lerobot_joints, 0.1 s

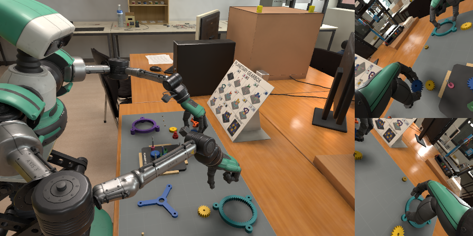R joints 90 56 -78 90 73 -53 17, 644 -236 823, 0 1 -100, 94 35 1, 45, tips 15 17 125, 24 77 126, 6 77 125, -10 40 66, -22 39 60. L joints 91 36 -78 91 65 -59 24, 627 54 834, 1 0 -100, -84 55 -1, 28, tips 15 -22 124, 24 -65 126, 7 -65 125, -10 -40 59, -21 -40 54. Torso joints 156. Base. Camera 401 -784 1377, 16 86 -49, 98 -17 2
{"right_j1.pos": 89.6, "right_j2.pos": 55.9, "right_j3.pos": -78.4, "right_j4.pos": 90.4, "right_j5.pos": 72.5, "right_j6.pos": -53.5, "right_j7.pos": 16.5, "right_grip.pos": 47, "right_thumb_x.pos": 15.1, "right_thumb_y.pos": 16.7, "right_thumb_z.pos": 124.6, "right_index_x.pos": 23.5, "right_index_y.pos": 76.8, "right_index_z.pos": 125.7, "right_middle_x.pos": 6.3, "right_middle_y.pos": 77.1, "right_middle_z.pos": 125.5, "right_ring_x.pos": -9.8, "right_ring_y.pos": 40.3, "right_ring_z.pos": 66.1, "right_little_x.pos": -21.6, "right_little_y.pos": 39.3, "right_little_z.pos": 59.8, "left_j1.pos": 90.5, "left_j2.pos": 35.8, "left_j3.pos": -78.1, "left_j4.pos": 90.7, "left_j5.pos": 64.6, "left_j6.pos": -59.1, "left_j7.pos": 23.8, "left_grip.pos": 29, "left_thumb_x.pos": 14.6, "left_thumb_y.pos": -22.1, "left_thumb_z.pos": 124.3, "left_index_x.pos": 24.0, "left_index_y.pos": -65.1, "left_index_z.pos": 125.8, "left_middle_x.pos": 6.5, "left_middle_y.pos": -65.2, "left_middle_z.pos": 124.9, "left_ring_x.pos": -10.0, "left_ring_y.pos": -40.2, "left_ring_z.pos": 59.5, "left_little_x.pos": -21.1, "left_little_y.pos": -40.2, "left_little_z.pos": 53.5, "t1.pos": 156.1, "forward.pos": 0.0, "left.pos": 0.0, "turn_left.pos": 0.0}

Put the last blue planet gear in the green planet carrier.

{"right_j1.pos": 89.2, "right_j2.pos": 53.2, "right_j3.pos": -78.5, "right_j4.pos": 82.6, "right_j5.pos": 66.8, "right_j6.pos": -54.0, "right_j7.pos": 24.5, "right_grip.pos": 47, "right_thumb_x.pos": 15.1, "right_thumb_y.pos": 16.0, "right_thumb_z.pos": 124.7, "right_index_x.pos": 23.3, "right_index_y.pos": 77.4, "right_index_z.pos": 125.8, "right_middle_x.pos": 6.3, "right_middle_y.pos": 77.6, "right_middle_z.pos": 125.4, "right_ring_x.pos": -9.8, "right_ring_y.pos": 39.9, "right_ring_z.pos": 65.6, "right_little_x.pos": -21.2, "right_little_y.pos": 39.3, "right_little_z.pos": 59.0, "left_j1.pos": 90.4, "left_j2.pos": 39.4, "left_j3.pos": -77.9, "left_j4.pos": 104.0, "left_j5.pos": 59.0, "left_j6.pos": -65.3, "left_j7.pos": 37.8, "left_grip.pos": 14, "left_thumb_x.pos": 15.8, "left_thumb_y.pos": -34.4, "left_thumb_z.pos": 121.9, "left_index_x.pos": 22.8, "left_index_y.pos": -58.0, "left_index_z.pos": 124.0, "left_middle_x.pos": 6.4, "left_middle_y.pos": -60.7, "left_middle_z.pos": 123.4, "left_ring_x.pos": -10.0, "left_ring_y.pos": -41.3, "left_ring_z.pos": 57.3, "left_little_x.pos": -21.2, "left_little_y.pos": -41.2, "left_little_z.pos": 51.5, "t1.pos": 156.0, "forward.pos": 0.0, "left.pos": -0.1, "turn_left.pos": 0.0}
